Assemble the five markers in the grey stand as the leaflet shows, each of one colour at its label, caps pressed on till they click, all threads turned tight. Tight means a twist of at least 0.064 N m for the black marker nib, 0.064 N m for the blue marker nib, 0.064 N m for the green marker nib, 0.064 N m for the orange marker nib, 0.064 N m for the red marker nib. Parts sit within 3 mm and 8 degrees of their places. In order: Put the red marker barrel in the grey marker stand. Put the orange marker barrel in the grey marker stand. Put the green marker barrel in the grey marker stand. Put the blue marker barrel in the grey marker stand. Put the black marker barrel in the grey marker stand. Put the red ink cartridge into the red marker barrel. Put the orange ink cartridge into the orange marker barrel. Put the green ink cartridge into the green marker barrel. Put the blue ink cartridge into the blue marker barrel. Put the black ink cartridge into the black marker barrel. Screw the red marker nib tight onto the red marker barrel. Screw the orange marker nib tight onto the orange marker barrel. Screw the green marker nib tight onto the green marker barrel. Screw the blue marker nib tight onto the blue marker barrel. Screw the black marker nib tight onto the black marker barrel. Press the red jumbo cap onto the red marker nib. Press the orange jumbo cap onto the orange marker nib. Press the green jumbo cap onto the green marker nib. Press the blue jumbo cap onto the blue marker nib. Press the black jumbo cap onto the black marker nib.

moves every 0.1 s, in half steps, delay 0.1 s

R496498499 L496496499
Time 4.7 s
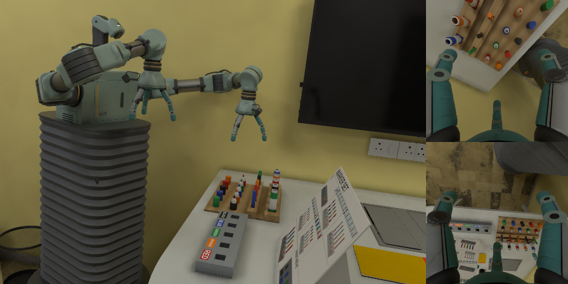C512 R447552567500600499560501580142t500418647i571541647m429541647e406513514 L536574622500600500441500420142t500582647i571459647m429459647e510526686

B502498500
B508493501
B516486503
B525478504
B532471505
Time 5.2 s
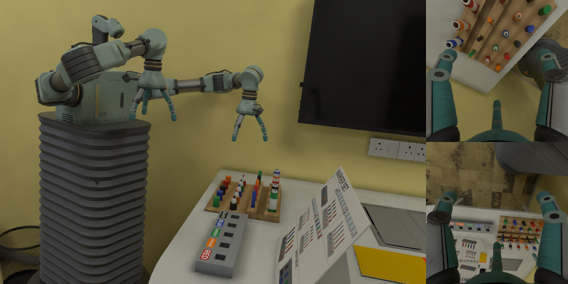C512 R449552560500600499559501581142t500418647i571541647m429541647e408513506 L537574616500600499441499419142t500582647i571459647m429459647e511526679

B538465506
B543461507
L497496503 B548458507
B550456508
B551455508
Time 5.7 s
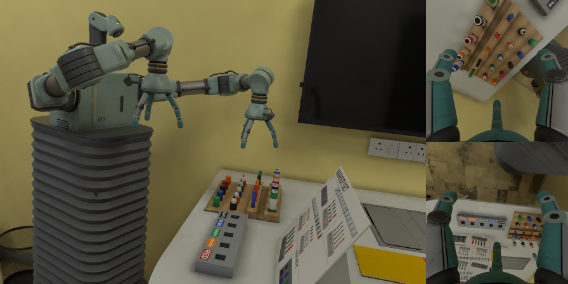C512 R457552531500600499557501582142t500418647i571541647m429541647e418513476 L545574588500600500443500418142t500582647i571459647m429459647e516526652

B551455508
B550456508
B547458508
B543462507
B537467506
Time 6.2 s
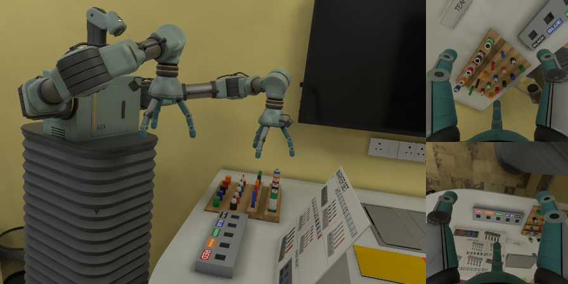C512 R468552499500600500555500584142t500418647i571541647m429541647e430513444 L553574559500600500446500416142t500582647i571459647m429459647e523526623

B530473504
B523479503
B515486502
B507493502
hold
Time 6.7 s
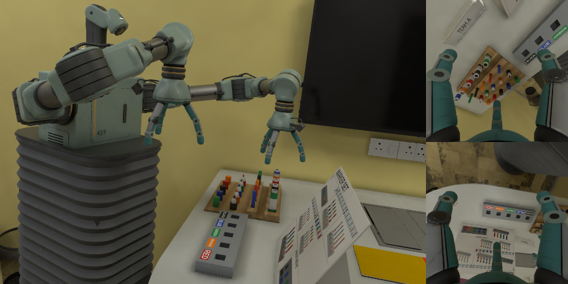C512 R472552485500600500554500584142t500418647i571541647m429541647e435513430 L557574547500600500447500415142t500582647i571459647m429459647e526526610

R498496508
hold
hold
hold
hold
